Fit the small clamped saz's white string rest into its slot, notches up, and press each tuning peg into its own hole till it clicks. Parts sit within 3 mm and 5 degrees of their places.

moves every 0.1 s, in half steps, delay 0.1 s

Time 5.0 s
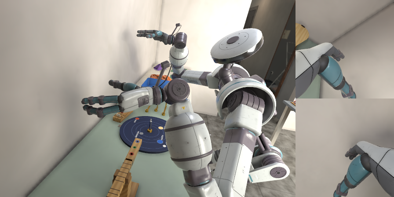C524 R496522551410506457457496590119t521486652i530630654m506630655e584605622 L467561379407507537535481592119t521513652i530370654m506370654e571644332

hold
R500498500e495504494 L500496500e497504506
R502490500e482512482 L500490500e487512524
R502480500e473514471 L502480500e478514539
R500472498e472506467 L500472500e477508543
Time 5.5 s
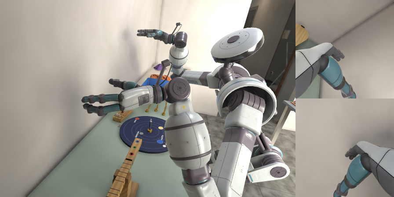C524 R497521551410506457457496590119t521486652i530630654m506630655e583606621 L467560379407507537535481592119t521513652i530370654m506370654e569645334

R500462500e476496466 L500464500e479496543
R498458500e476488464 L496460500e477490545
R492504501e505490508 L490504503 B500500501
hold
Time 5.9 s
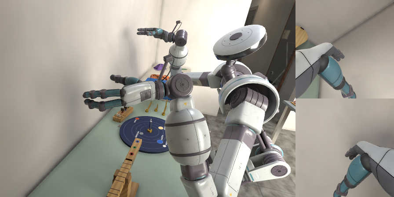C524 R496520551410507456456497590119t521486652i530630654m506630655e577611613 L468556379407507536535482592119t521514652i530370654m506370654e567645338

R504490496
hold
hold
Le505494491
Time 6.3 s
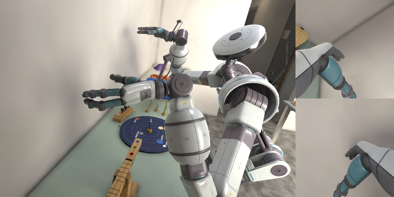C524 R497517551410506457456496590119t521486652i530630654m506630655e579607616 L468555379407507536535481592119t521514652i530370654m506370654e567645338

Le512484479
Le517478472
Le515478474
hold
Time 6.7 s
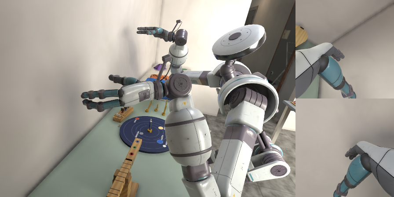C524 R496517550410506457456496590119t521486652i530630654m506630655e579607616 L467556378407507536535481592119t521514652i530370654m506370654e569642335

hold
hold
hold
hold
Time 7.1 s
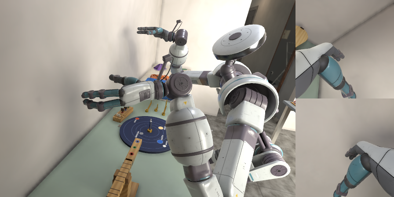C524 R496518551410506457456496590119t521486652i530630654m506630655e579607616 L468556378407507536535481592119t521514652i530370654m506370654e570640333

Li498500500m500512500
Li495500500m500542491
Li493500499m501566464
Li494500499m502557446
Lm501529456
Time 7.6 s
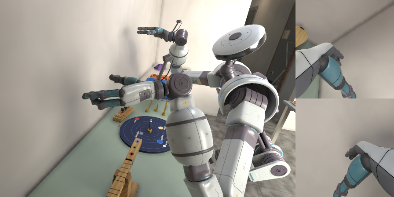C524 R497517551410506457456496590119t521486652i530630654m506630655e579607616 L468556378407507536535481592100t521514652i525371653m507417642e570640333

Lm500508476
Lm501502490
hold
Lm501500498
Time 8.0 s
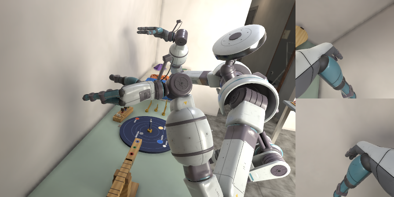C524 R497517551410506457456496590119t521486652i530630654m506630655e579607616 L468556378407507536535481592085t522514652i522371653m508446595e570640333

hold
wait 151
B491500500
B476500500
B462500500
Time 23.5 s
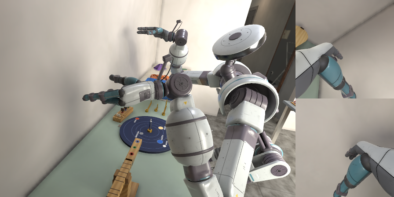C524 R497518551410506457456496590119t521486652i530630654m506630655e580606616 L468556378407508536535481592085t521514652i522371653m509446593e571640333

B454500500
B456500500
B467500500
B485500500
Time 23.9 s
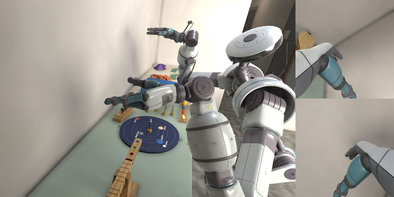C524 R516517545410506457456495590119t521486652i530630654m506630655e597607611 L487555373407507536535481592085t522514652i522371653m509446593e588640328

hold
hold
hold
hold
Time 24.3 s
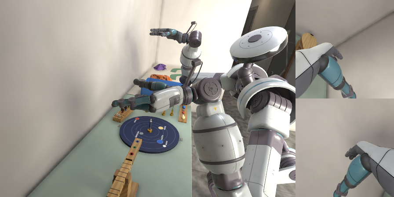C524 R518518545410506457456496590119t521486652i530630654m506630655e601607610 L489556373407507536535481592085t521514652i522371653m509446593e592640327

hold
hold
hold
hold
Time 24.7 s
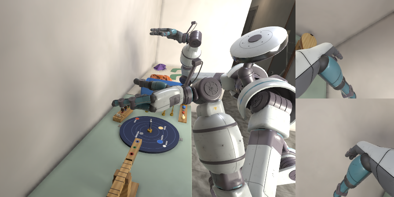C524 R519517545410506457456495590119t521486652i530630654m506630655e600607610 L490556373407507536535481592085t521514652i522371653m509446593e592640327

hold
hold
R500496500e493504493 L500496500e495504509
R500488500e479512474 L500488500e483514530
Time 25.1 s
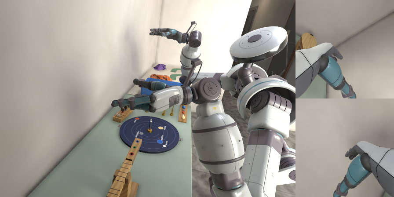C524 R519517545410506457456496590119t521486652i530630654m506630655e600607610 L490556373407507536535481592085t521514652i522371653m509446593e592640327

R500478500e472512463 L500478500e473514547
R502468500e471502459 L500468500e474506551
R502458500e473492459 L502458498e474494551
R502448500500500502500e471482457 L502450500e471484549
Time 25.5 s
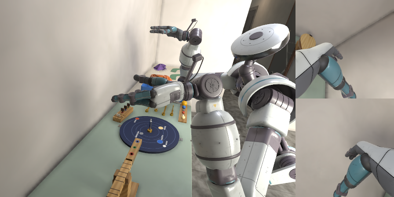C524 R519513545410506456456496590119t521486652i530630654m506630655e595608604 L490551373407507537535481592085t521514652i522371653m509446593e587642336

R502444500e469474455 L502442500500500502500e465476548
R500450498e476472462 L500450500e472474541
R500456498e485472472 L500456500e482474534
R500458500e489472475 L500458500e485472532
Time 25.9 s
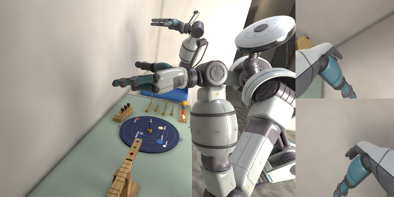C524 R519501545410506456456495590119t521486652i530630654m506630655e589602595 L490540372407507537535481592085t521514652i522371653m509446593e580637346

R502460502e491472477 L502458500e487472532
R502458500e491470477 L500458500e487472532
R500456498e489468475 L500458500e487468532
R500458500e493470477 L500458500e489468529
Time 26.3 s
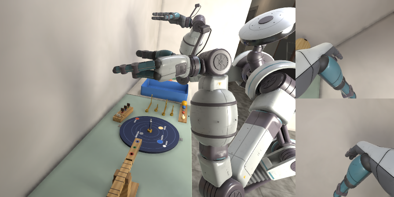C524 R519492545410505456456495590119t521486652i530630654m506630655e587596589 L490530373407506537535482592085t521514652i522371653m509446593e577631352

R500458500e493470477 L500458498e489468531
R502458500500502502500e495470476 L500460500e493468531
R502458500e495468476 L502458500e493466531
R502456500e495466476 L502456500e492466533
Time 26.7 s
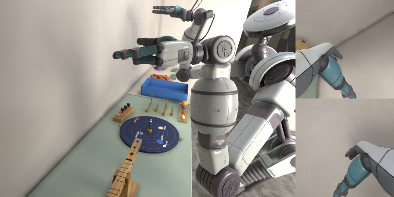C524 R520483545410505457456495590119t521486652i530630654m506630655e586589584 L490521372407506537535481592085t521514652i522371653m509446593e575623359

R500456500e497466474 L500456500500498502500e492466535
R500458500e499468474 L500458500e496466535
R500460500e501468472 L500458500e496464537
R500458498e500468468 L500458500e495462543
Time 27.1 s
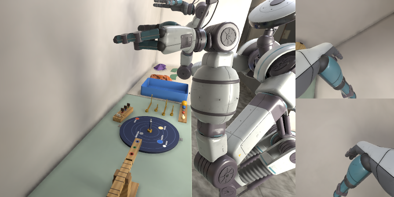C524 R520473545410505457456495590119t521486652i530630654m506630655e585582579 L490512372407506536535482592085t521514652i522371653m509446593e573616366

R500460500e502470466 L500460500e497464547
R500462500e504472461 L500464500e500464552
R498468500e507478459 L498470502500500498500e506466556
R494480501500500498500e515488458 L498480500e514472557
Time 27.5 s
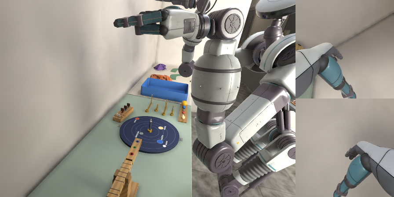C524 R520464545410505457456495590119t521486652i530630654m506630655e585575572 L490503372407506536535482592085t521514652i522371653m509446593e572608376

R492494503e507500457 L496492500e508486555
R494506503e496508464 L496504500500500498500e499498544
R494508501e494508481 Le493502523
L498496500
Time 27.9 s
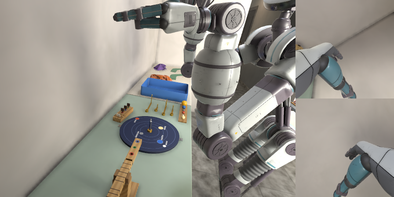C524 R519463545410506456456495590119t521486652i530630654m506630655e587575563 L490501373407508537535481592085t521514652i522371653m509446593e575605388

hold
hold
hold
hold
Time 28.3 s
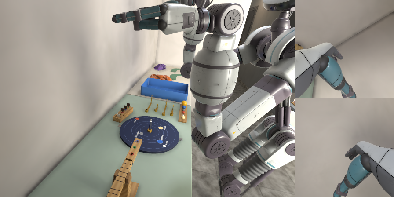C524 R518463545410506456456495590119t521486652i530630654m506630655e587575562 L490501373407507537535481592085t521514652i522371653m509446593e574605388

hold
hold
hold
hold
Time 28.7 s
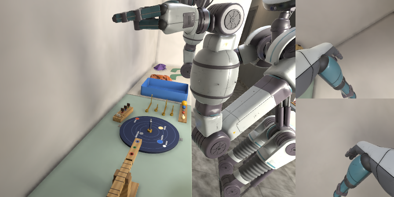C524 R518463545410506457456495590119t521486652i530630654m506630655e587575562 L490501373407507537535481592085t521514652i522371653m509446593e574605388

hold
L500498500
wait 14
L496514517494504497500t500498501i500509502
L494530533487510493500t500495501i500513502
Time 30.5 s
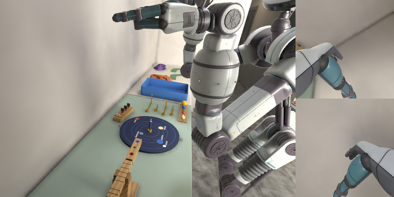C524 R518462545410506457456495590119t521486652i530630654m506630655e587575562 L490501373407508537535482592085t522514652i522371653m509446593e574604388

L489546547479518490500t500492501i500514501
L486554558472524487500t500490501i500511500
L483564568466530484500t500488501i500510500e537518456
L480570577462534482500i500510498e534512448
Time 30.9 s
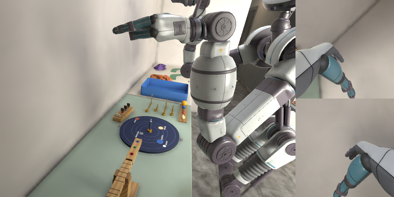C524 R518462545410506456456495590119t521486652i530630654m506630655e587575562 L487512385415523547547494588067t522505653i522389654m509446593e579609385

L481570579460536482500i500510492e526502447
L481570581458536481500t499498498i501510487
L481570581456536481500t500495499i503509484
L481568581456536481500t500492500i503509489
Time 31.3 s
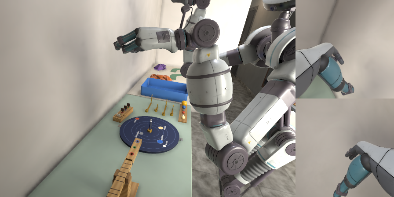C524 R518462545410506457456495590119t521486652i530630654m506630655e586575562 L484529402433550555568511572051t521496654i523404643m509446593e585610374

L479568581458536481500t500492498i501503495
L479568581458536481500t500491492i500503499
L479572583456536483500t502489484i500503500
L480574587456536483500t502489483
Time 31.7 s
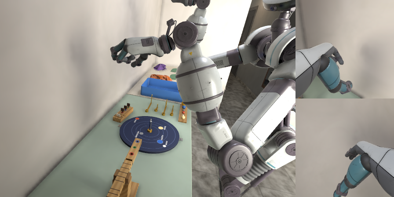C524 R518462545410506457456495590119t521486652i530630654m506630655e587575562 L480545419456575549586520547036t522484648i525410635m509446593e583604366

L480574589458534485500t501490488
L480574589460534486500t500499502i501503499m500500499
L480576589460532486500t500493502i501510496m500500497
L481576587462530488500t501501498i500499500m499500500
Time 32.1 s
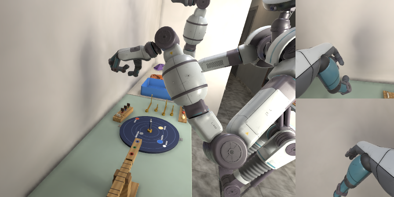C524 R518462545410506457456495590119t521486652i530630654m506630655e586575562 L477562437476592531597519517025t524475638i525414635m509446593e576598366

L481578587465526492500t500499495m500500501
L483580586467524494500t500501497
L483580586469524493500i500499500
L483580584471522495500t500498499i500499500
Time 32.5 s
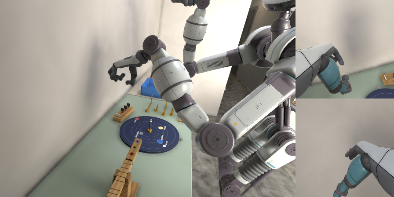C524 R518462545410506457456495590119t521486652i530630654m506630655e586575562 L474580455487599509599514494023t524473634i525413635m509446593e569594373

L485584582475520497500t500499500
L485586582478518498500e485500550
L487586578480516500500e487502550
L486588576482514502500e494508551
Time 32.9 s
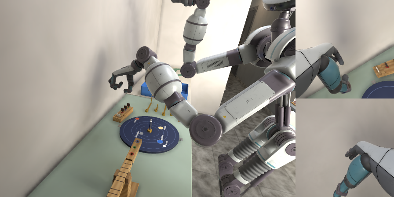C524 R518462545410506457456495590119t521486652i530630654m506630655e587575562 L471598471490599492597508478023t524472633i525412635m509446593e565594385

R500502500 L488594572484512502500e500514550
L487592566486512504500
L490592555490510503500
L493590547492508503500
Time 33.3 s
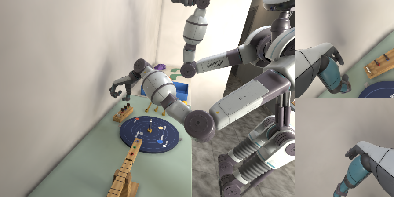C524 R518463545410506457456495590119t521486652i530630654m506630655e587575562 L468618485489598481595505468023t524472634i525412635m509446593e564595396

L494578539494504505500
L496566533498504504500
L495554527500502502500
L496542521e504504516
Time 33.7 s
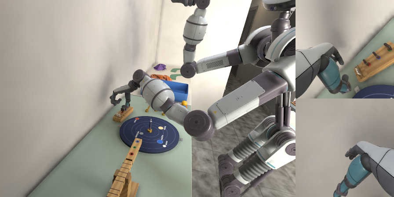C524 R518462545410506457456495590119t521486652i530630654m506630655e587575562 L467635493487597478593505465023t524472634i525412635m509446593e566599403

L497524512
hold
hold
hold
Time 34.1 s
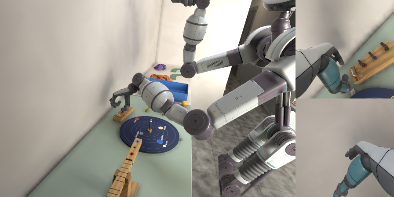C524 R518463545410506457456495590119t521486652i530630654m506630655e587575562 L466639495486597478593505465023t524472634i525412635m509446593e566600406

L500518500
L498538500
L498550500
L498544500
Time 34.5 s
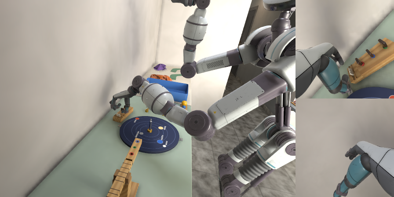C524 R518463545410506457456495590119t521486652i530630654m506630655e587575562 L466644495487597478593505465023t524472634i525412635m509446593e567601406

L500540500
L500532500
L500518500
hold
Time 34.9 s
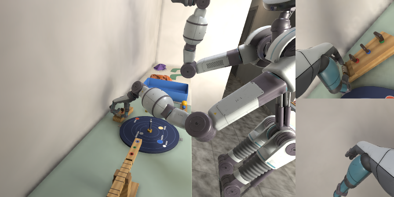C524 R518462545410506457456495590119t521486652i530630654m506630655e587575562 L466652495486597478593505465023t524472633i525412635m509446593e569603407

hold
L498494500t501498500i500502500
L498490500t500495500i500505500
L498490500t500495500
Li500505500
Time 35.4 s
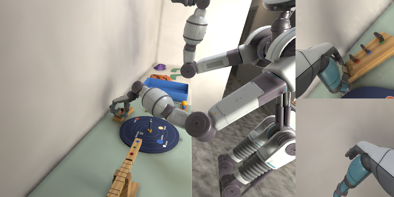C524 R518463545410506457456495590119t521486652i530630654m506630655e587575562 L466651495486597478593505465019t524470633i525414635m509446593e569603407

Li500505500
L500496500t500499500i500505500
L500480500t500498500i500505500
L500460500t500497500i500505500
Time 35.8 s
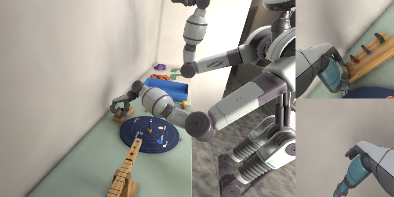C524 R518463545410506457456495590119t521486652i530630654m506630655e587575562 L466650495486597478593505465013t524466633i526421635m509446593e569603407

L500438500500498500500t500496500i500505500e483482494
L501426492t500496500i500505500e481478488
L502422462500498500500t500497500i500505500e486482463
L506430427500498500500t500496500i500505500e495488436
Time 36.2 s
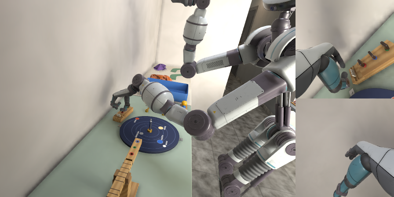C524 R518462545410506456456495590119t521486652i530630654m506630655e587575562 L466638495486597478594506465005t524462634i527427635m509446593e566600405

L511446398t500496500i501505500e507494415
L511460386500496498500t500495500i501505500e514494406
L511472378t500495500
L513478378500496498500t500495500
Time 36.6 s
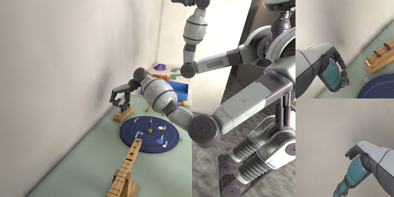C524 R518462545410506456456495590119t521486652i530630654m506630655e587575562 L468626475486597478594506467000t524457634i528433636m509446593e567598388

L513482378500496500500t500495499
L513486378500494500500t500495499
L512488376t500499499i500501499e535480401
L510488376500496498500t500499499i500503499m500500498e535472401
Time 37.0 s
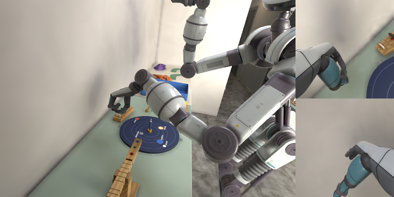C524 R518463545410506456456495590119t521486652i530630654m506630655e587575562 L471621449486597478595507470000t524452634i528434636m509446593e575597367

L513490378500496498500m500500496
L515492378500496500500
L517490379500496500500t501498499m500500496
L517490379500496498500m500500497
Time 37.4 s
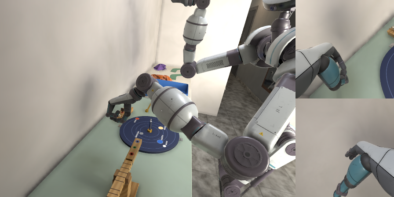C524 R518463545410506456456495590119t521486652i530630654m506630655e587575562 L474619423487597478596507473000t524452633i528436635m509445589e584591346

L519490379500496498500m500500497
L525492380500496500500e556444411
L532492386500496500500e561438413
L537494395500496500500e561434419
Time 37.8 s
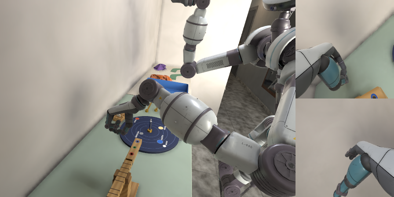C524 R518463545410506456456495590119t521486652i530630654m506630655e587575562 L478617397488597478597507475000t524452633i528436635m509445586e596581327

L549500414
L557506435500498500500
L554514458500498498500
L543524471500498498500
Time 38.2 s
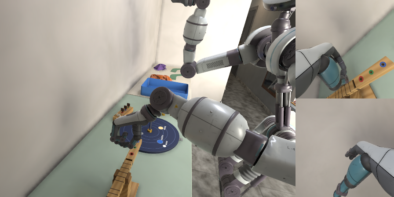C524 R518462545410506456456495590119t521486652i530630654m506630655e587575562 L488617377487597477597507477000t524452633i528436635m509445586e610567311

L525532485i500501499
L508534495
L500522500
hold
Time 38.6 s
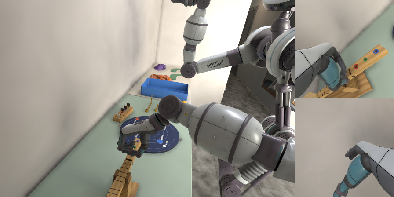C524 R519462545410506456456495590119t521486652i530630654m506630655e587575562 L495622374488597477597507478000t524452633i528435635m509445586e615563307

Lt500499499
hold
L498502500
L494506499
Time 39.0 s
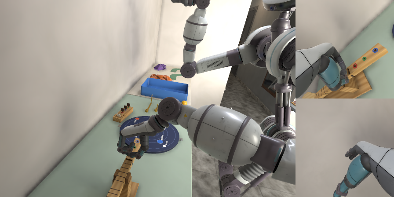C524 R519462545410506457456495590119t521486652i530630654m506630655e587575562 L495623374488597477597507478000t524452633i528435635m509445586e615564307

L492510499498500498500
L494508499
L498506500
L500504500
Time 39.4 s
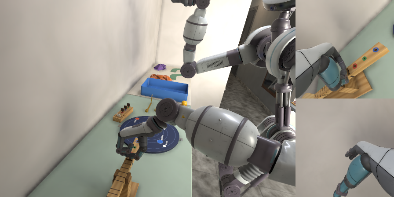C524 R518463545410506457456495590119t521486652i530630654m506630655e587575562 L493625373489597476597505478000t524452633i528435635m509445586e614566308

L502506500
L500508500
L500510500
L500508500
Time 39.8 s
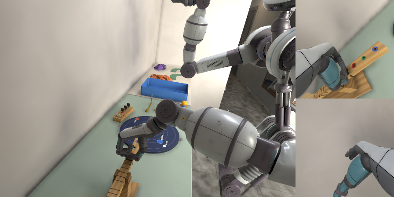C524 R519462545410506457456495590119t521486652i530630654m506630655e587575562 L493626373489597476597506478000t524452633i528435635m509445586e615566309

hold
hold
Lt500498499
L500496500
L500482500t500503500i499496500m500500502
